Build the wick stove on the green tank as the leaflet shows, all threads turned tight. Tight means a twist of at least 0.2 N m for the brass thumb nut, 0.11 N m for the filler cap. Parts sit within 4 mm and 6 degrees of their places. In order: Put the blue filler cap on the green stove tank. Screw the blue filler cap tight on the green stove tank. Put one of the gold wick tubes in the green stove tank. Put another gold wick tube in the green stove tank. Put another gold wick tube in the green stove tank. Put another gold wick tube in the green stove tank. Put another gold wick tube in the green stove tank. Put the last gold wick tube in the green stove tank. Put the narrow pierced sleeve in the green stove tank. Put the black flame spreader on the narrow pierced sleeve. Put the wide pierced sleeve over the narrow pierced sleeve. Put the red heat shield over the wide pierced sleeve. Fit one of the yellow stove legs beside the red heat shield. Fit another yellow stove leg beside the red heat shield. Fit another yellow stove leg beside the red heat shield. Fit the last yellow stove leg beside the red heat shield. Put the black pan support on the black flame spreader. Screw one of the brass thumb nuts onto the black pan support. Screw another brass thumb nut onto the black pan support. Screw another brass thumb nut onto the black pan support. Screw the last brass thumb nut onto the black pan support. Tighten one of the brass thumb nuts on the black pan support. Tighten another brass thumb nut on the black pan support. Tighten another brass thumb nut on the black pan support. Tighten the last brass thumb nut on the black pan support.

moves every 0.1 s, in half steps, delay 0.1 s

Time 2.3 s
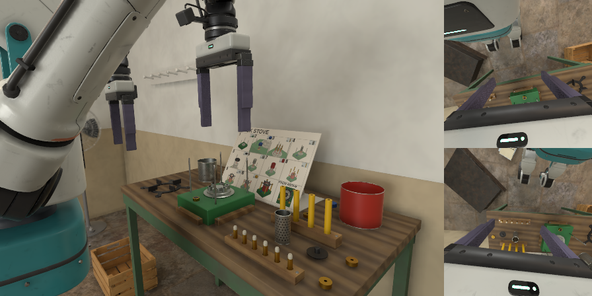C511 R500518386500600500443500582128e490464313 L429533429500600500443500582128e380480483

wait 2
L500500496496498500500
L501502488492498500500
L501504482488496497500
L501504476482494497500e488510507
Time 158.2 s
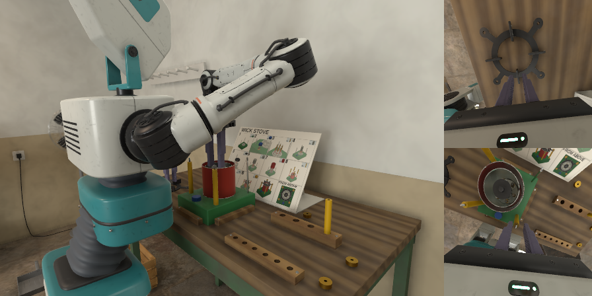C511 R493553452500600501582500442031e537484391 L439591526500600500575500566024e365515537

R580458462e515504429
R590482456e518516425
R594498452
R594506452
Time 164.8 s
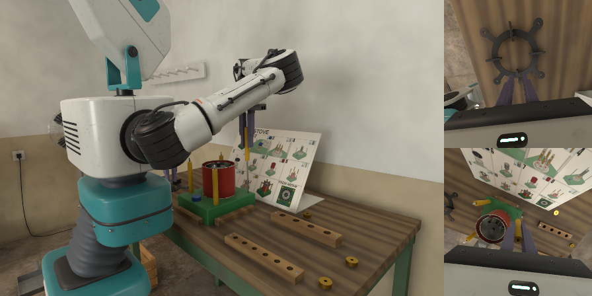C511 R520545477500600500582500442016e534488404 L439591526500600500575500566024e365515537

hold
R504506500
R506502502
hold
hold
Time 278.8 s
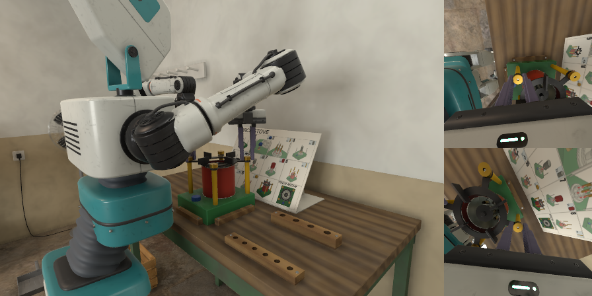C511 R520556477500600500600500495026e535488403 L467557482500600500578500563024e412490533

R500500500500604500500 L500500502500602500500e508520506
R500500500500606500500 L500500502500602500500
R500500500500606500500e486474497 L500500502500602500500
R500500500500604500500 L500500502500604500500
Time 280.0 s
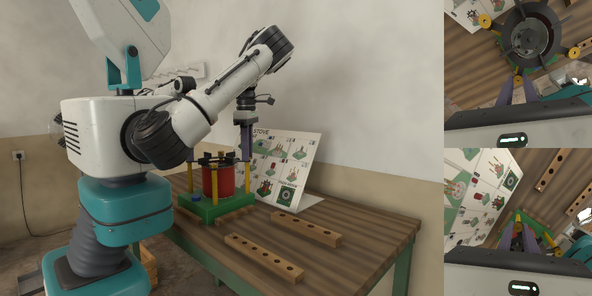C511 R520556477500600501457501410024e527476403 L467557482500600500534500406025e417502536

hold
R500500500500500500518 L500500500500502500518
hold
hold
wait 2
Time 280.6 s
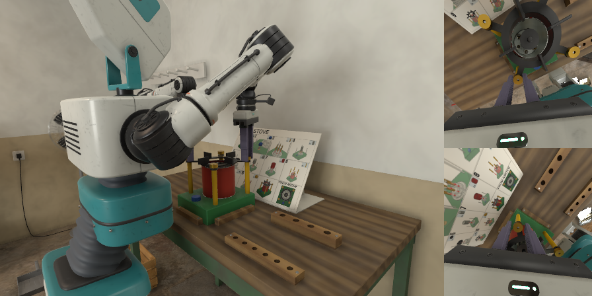C511 R520556477500600501457501410042e527476403 L467557482500600500533500406035e417502536

hold
R500494500 L500494500
R500476498 L500478502
R502456492 L496460508500498500500
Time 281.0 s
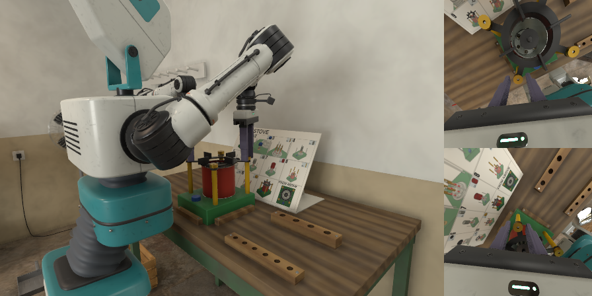C511 R520555477500600500457500410042e527476403 L467556482500600500533500406043e417502536

R507444476 L489446522500490500500
R512446457e498474456 L480444539500484500500e458472502
R519464431e507478432 L471464561500476500500e430472507
R524484413 L462484576500470500500e417492510
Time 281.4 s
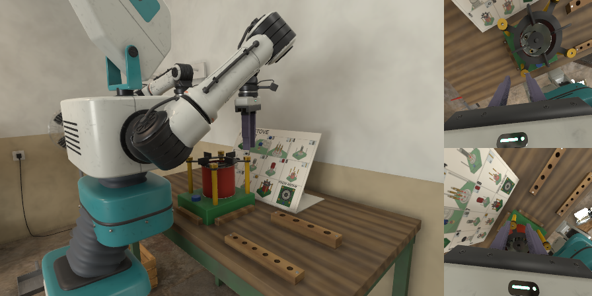C511 R522544470500600501457501410042e526472396 L464545489500600500541499409043e411498537

R526498407 L460496582500466500500e419514512
R528504405 L460504584502466502500e423522510
R529506403 L460506584502466502500
R526506405 L460504582502466500500
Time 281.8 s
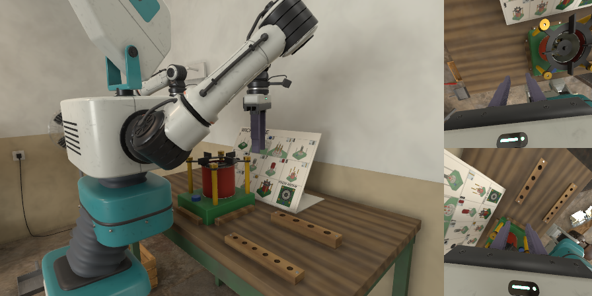C511 R528544449500600501457501410042e530471376 L456544507500600499563499422043e393499539

R528506405 L460504582502466500500
R526506407 L460506582500468502500
R524508413e510546420 L462510578500470502500
R521514427e509548434 L469516565502474500500
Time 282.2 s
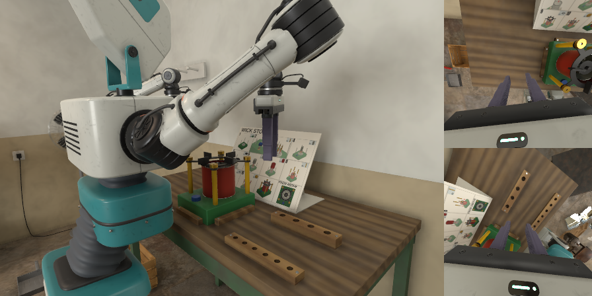C511 R533545428500600501457501410042e532477354 L447545525500600499581499441043e380505539

R514526457e508534464 L482526537502486500500
R505528484 L493528514502496500500
R502518498 L500518504
R502506500498500500500
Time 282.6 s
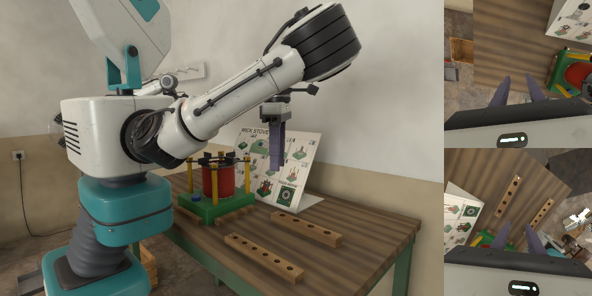C511 R535550420500600501457501410042e534485344 L444550532500600500586499448043e373508538

R500500500
hold
hold
hold
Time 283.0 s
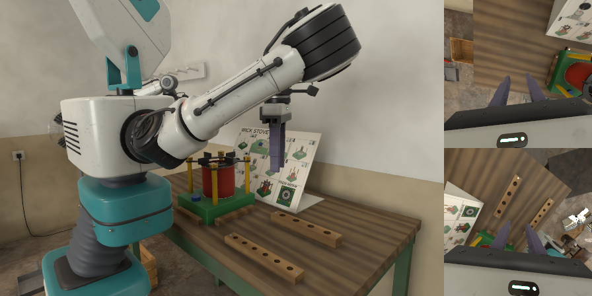C511 R535550420500600500457500410042e534485345 L444551532500600500586500448043e373509538

hold
hold
hold
hold
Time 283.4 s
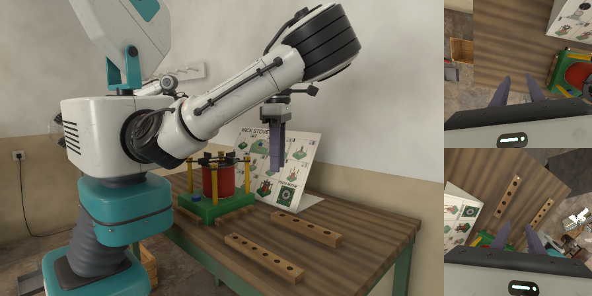C511 R535550420500600500457500410042e534485345 L444551532500600500586500448043e373509539

done
